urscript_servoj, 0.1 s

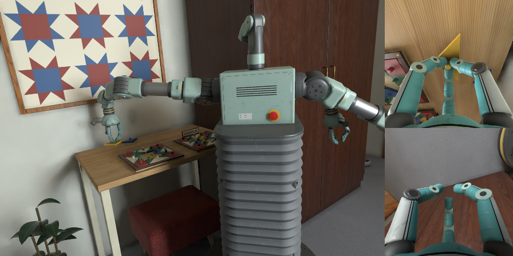R joints 14 60 -18 141 162 160 76, 320 -384 6, 14 -25 -96, 16 96 -23, 22, tips 0 -19 146, 16 9 146, -16 9 146. L joints 57 107 -80 63 -97 89 -1, 152 787 66, 0 0 -100, 33 94 0, 7, tips 0 11 146, 11 -6 146, -10 -6 146. Torso joints 256. Base. Camera -1067 -23 462, 93 27 -26, 25 -96 -9
servoj([0.2469, 1.0520, -0.3206, 2.4631, 2.8263, 2.8009, 1.3284]) # right
rq_move(216) # right
set_thumb([0.000, -0.019, 0.146]) # right
set_index([0.016, 0.009, 0.146]) # right
set_middle([-0.016, 0.009, 0.146]) # right
servoj([0.9896, 1.8626, -1.3977, 1.1057, -1.6999, 1.5526, -0.0127]) # left
rq_move(242) # left
set_thumb([0.000, 0.011, 0.146]) # left
set_index([0.011, -0.006, 0.146]) # left
set_middle([-0.010, -0.006, 0.146]) # left
set_torso([0.256])
set_base([0.000, 0.000, 0.0000])

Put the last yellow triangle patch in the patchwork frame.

servoj([0.2466, 1.0500, -0.3219, 2.4614, 2.8248, 2.7994, 1.3285]) # right
set_index([0.017, 0.009, 0.146]) # right
set_middle([-0.017, 0.009, 0.146]) # right
servoj([1.0491, 2.0381, -1.4499, 1.5012, -1.7306, 1.4770, 0.2508]) # left
rq_move(255) # left
set_thumb([0.000, 0.003, 0.143]) # left
set_index([0.001, 0.000, 0.141]) # left
set_middle([-0.001, 0.000, 0.141]) # left
set_base([0.000, 0.000, -0.0001])
